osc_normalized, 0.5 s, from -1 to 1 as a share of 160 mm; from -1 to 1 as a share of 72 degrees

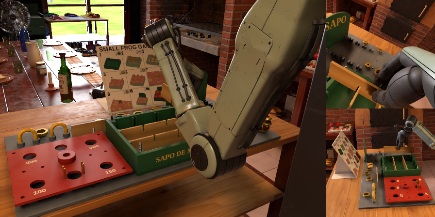R 569 -12 180, 22 5 -97, 24 -97 1, 0, tips 20 45 148, 31 65 150, 8 64 150, -13 51 68. Base. Camera -282 308 522, 88 -27 -39, -28 -96 3

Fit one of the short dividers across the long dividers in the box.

[-0.019, 0.116, -0.167, 0.001, -0.002, -0.002, 1.00, 0.000, 0.000, 0.000, 0.000, 0.000, 0.000, 0.000, 0.000, 0.000, 0.000, 0.000, 0.000, 0.000, 0.000, 0.000]
